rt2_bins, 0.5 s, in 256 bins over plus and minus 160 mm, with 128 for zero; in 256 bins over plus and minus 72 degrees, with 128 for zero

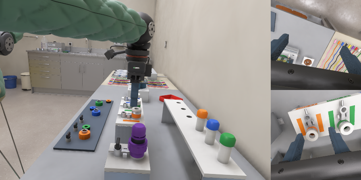R 773 -297 172, 0 1 -100, 13 99 1, 53. L 556 415 369, 0 0 -100, 0 100 0, 110. Base. Camera 700 -783 335, 15 95 -26, 99 -13 7

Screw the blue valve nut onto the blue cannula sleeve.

0 88 200 107 128 128 128 132 129 128 128 128 128 128 0 128 128 128
